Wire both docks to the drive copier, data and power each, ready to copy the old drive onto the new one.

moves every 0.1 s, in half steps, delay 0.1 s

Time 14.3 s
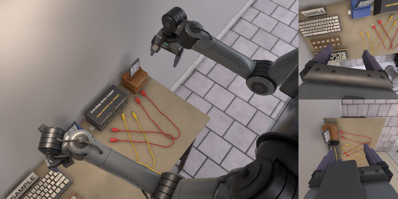C561 R520745431490599497588507453094e600706384 L436751327499600506585498553094e519704290

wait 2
L496496501499504502500
L491490501498510506500
L486482504495518509500
L482476505494524511500
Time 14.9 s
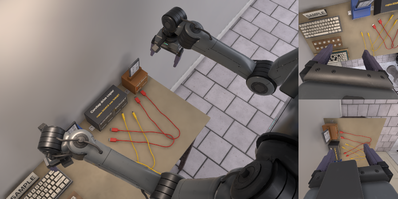C561 R520745431490599497588507453094e600706384 L435750327498600505587500550094e519704290

L475470507493530515500
L472466508490538518500
L471460512486544519500
L472454516483550520500
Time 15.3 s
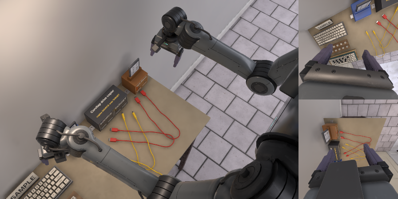C561 R520745431490599497588507453094e600706384 L429742329485599500596514523094e515703286

L471452518480556523500e472488476
L475452519476562524500e470486474
L478450522472568523500e473486473
L483450526467572523500e471486472
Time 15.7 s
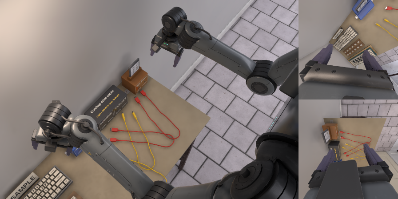C561 R520745431490599497588507453094e600706384 L424733332469595494594529483094e510701282

L489454528461576523500e470484468
L494460525455578522500e472480464
L494464519452578520500e473478460
L493468510447576521500e472476456
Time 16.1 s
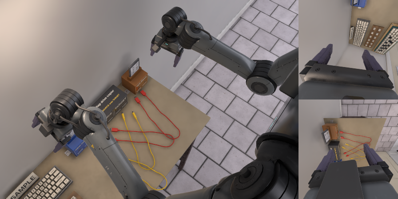C561 R520745431490599497588507453094e600706384 L421722338449585492561529427094e503697275

L491472501445574520500e471474451
L495478496441572519500e476474450
L497484495438572516500e478472451
L501490492436570516500e480470450
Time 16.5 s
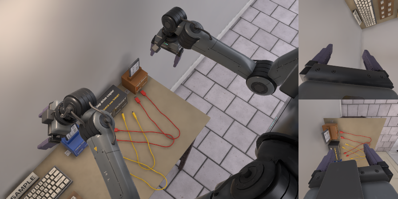C561 R520745431490599497588507453094e600706384 L420716339431572493506496400094e497691264

L503492490434568515500e482468450
L508498488431568514500e483468453
L511504485429566513500e486466452
L514508481429564513500e488464452
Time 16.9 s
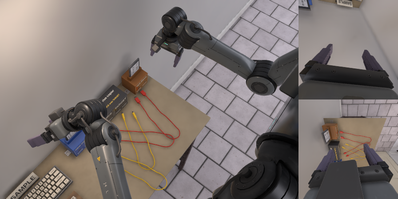C561 R520745431490599497588507453094e600706384 L421715337421561499461447425094e493684253

L517512478429562513500e490464453
L519518474429560511500e492462453
L522522471430556509500e495462455
L525522468430554509500e497462457
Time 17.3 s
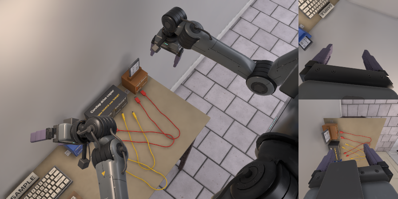C561 R520745431490599497588507453094e600706384 L424717332416554507446417488094e490675242

L526524464432552510500e499462458
L527526460434550509500e500462460
L528526458437548507500e504462459
L528524457441544507500e503462463
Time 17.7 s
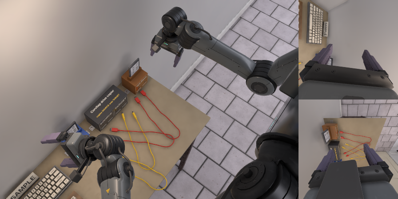C561 R520745431490599497588507453094e600706384 L430723324416553513460424552094e489667233

L528524457446542506500e505462466
L528522458448538505500
L526522458453534504500
L525518460457532503500
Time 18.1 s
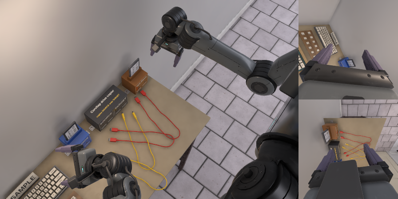C561 R520745431490599497588507453094e600706384 L437728315418555517487454588094e490659226

L525516462461530503500
L522516465466526500500
L518514468470522501500
L517510474477518501500
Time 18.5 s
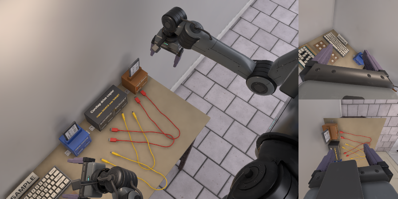C561 R520745431490599497588507453094e600706384 L442732306421559518509482598094e492652221

L515508480481516500500
L510506482485512500500
L508504488489508501500
hold
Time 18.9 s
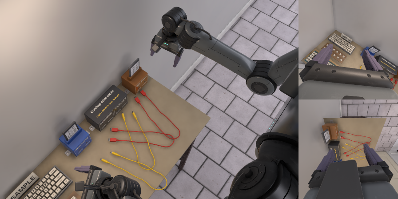C561 R520745431490599497588507453094e600706384 L445734301423561519522498598094e493649218

L503502499
hold
L500500500
hold
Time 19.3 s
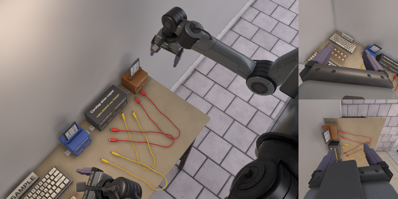C561 R520745431490599497588507453094e600706384 L445734300423561518523500597094e493649218

B500499499
B498495492
B494487478
B490478462
B487470449
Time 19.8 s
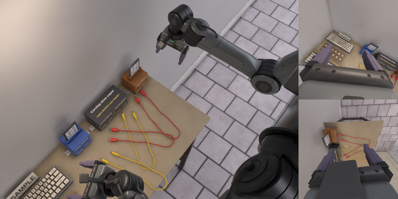C561 R532745439490599497584507447094e609706387 L450734313425561523529500596094e492648228

B484464440
B482461434
B481460432
B481461434
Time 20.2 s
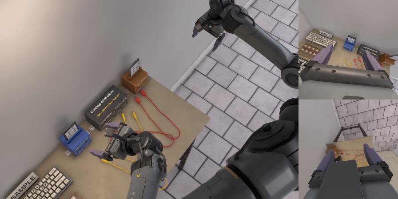C561 R569745456489599499574507433094e632706391 L466734345430561536545500589094e492649250

B483465440
B486470449
B490478461
B494486476
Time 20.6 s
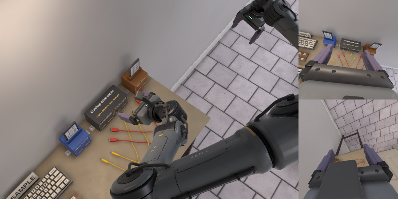C561 R609745465489599501561507421094e661706390 L488734375437561547560500580094e498649278

hold
hold
hold
hold
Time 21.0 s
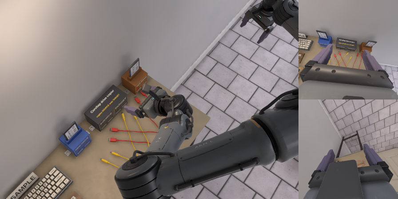C561 R615745466489599501559508420094e667706390 L492734379438561549562500578094e500649284

hold
hold
hold
R500502500 L500504500
R500510500e500510500 L500510500e500510500
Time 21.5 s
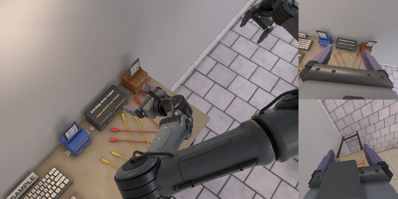C561 R615745466489599501559507420094e667706390 L492734379438561549562500578094e500649284

R500522500e500524500 L500520500e500522500
R501532498e500534500 L500532500e500532500
R500540500e500538500 L500540500e500540500
R500548500e501540498 L500548500e501546503
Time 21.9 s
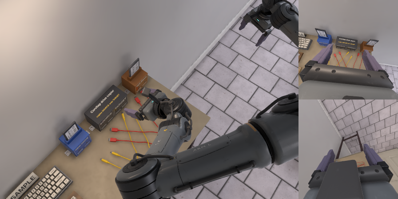C561 R615751466489599501559507420094e667711390 L492740379438561549562500578094e500653284

R500550500e501540498 L500550500e501546503
R500544500e500540500 L500544500e499542502
R500538500e500540500 L500538500e500540500
R500538500e500540500 L500538500e500540500
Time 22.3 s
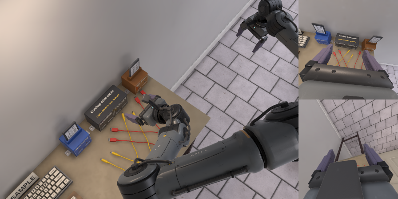C561 R615762466489599501559507420094e667720389 L492750379438561549562500578094e500663285

R500540500e500540500 L500540500e500540500
R500538500e500540500 L500538500e500540500
R500538500e500540500 L500538500e500540500
R500538500e500540500 L500538500e500538500
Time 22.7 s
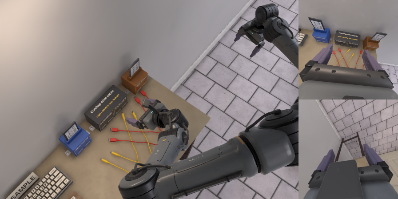C561 R615770466489599501559507420094e667729389 L492759379438561549562500578094e500672285

R500540500e500540500 L500540500e500540500
R500540500e500540500 L500540500e500540500
R500540500e500540500 L500540500e500540500
R500540500e500540500 L500540500e500540500
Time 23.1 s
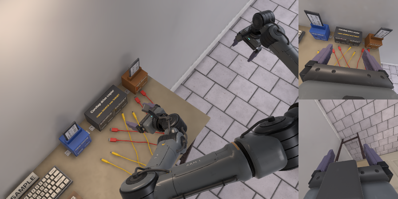C561 R615779466489599501559507420094e667738389 L492768379438561549562500578094e500681285

R500538500e500540500 L500538500e500538500
R500538500e500540500 L500538500e500538500
R500538500e500540500 L500538500e501538498
R500540500e500540500 L500540500e500540500
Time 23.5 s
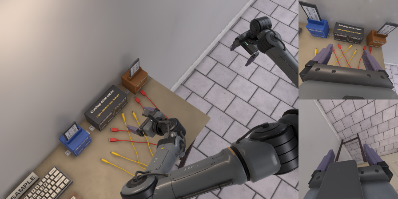C561 R615788466489599501559507420094e667747389 L492777379438561549562500578094e500690285

R500540500e500540500 L500540500e500540500
R500534500e499540502 L500534500e499536497
R500524500e499538502 L500524500e499528496
R500514500e499522502 L498514499e499516496
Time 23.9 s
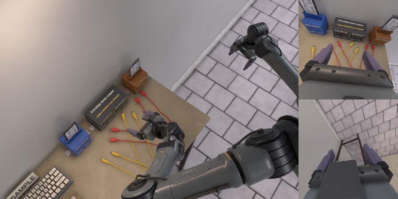C561 R615796466489599501559507420094e667756389 L492785379438561549562500578094e500699285

hold
hold
L502502501
hold
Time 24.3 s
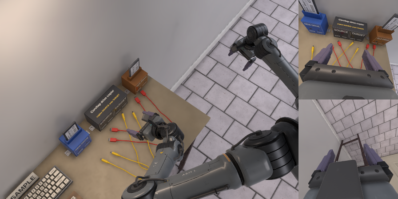C561 R615797466489599501559507420094e667758390 L492786379438561549562500578094e500700284

hold
L498514512498506499492
L497530524498514499477
L497544537499522497500
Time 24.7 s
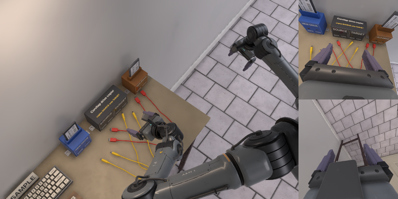C561 R615797466489599501559507420094e667758390 L491789382441562552566500575094e500702285

L499556544497528497461
L495560549497530497500
L497562549497530497469
L498558546495528496500
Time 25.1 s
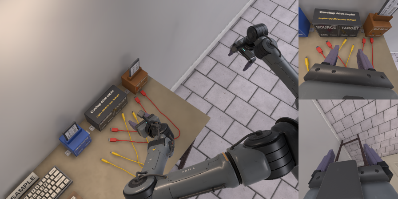C561 R615797466490599501559507420094e667758390 L491800391453564561579500561050e500707289

L497554541495526496492
L496540532499520497500
L500528521499514497500
L501514509498508499500
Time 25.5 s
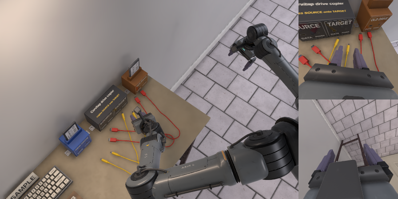C561 R615797466490599501559507420094e667758390 L490812399466567567589500545035e502714296

hold
hold
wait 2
L495510509
L491522516
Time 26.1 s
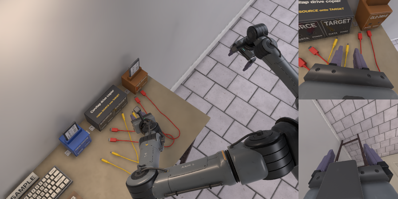C561 R615797466489599501559507420094e667758390 L491812400467567567590500544035e502714297

L490526518
L491526514
L493524510
L497520510
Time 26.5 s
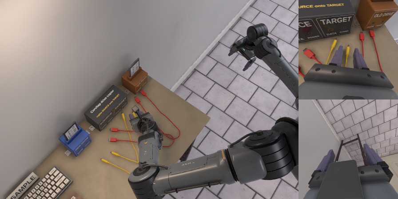C561 R615797466489599501559507420094e667758390 L488817403467567567590500544035e503719301

hold
L500502500
L499500497500500500465
hold
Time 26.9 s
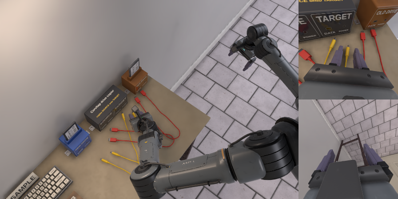C561 R615797466490599501559507420094e667758390 L488820404467567567590500544035e504721302

hold
hold
hold
hold
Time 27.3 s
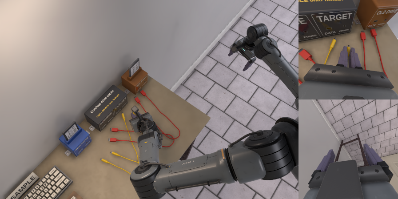C561 R615797466489599501559507420094e667758390 L488820404467567567590500544010e504721302

hold
hold
L504480514500496500500
L512462529500490500500
L526464550500482500500
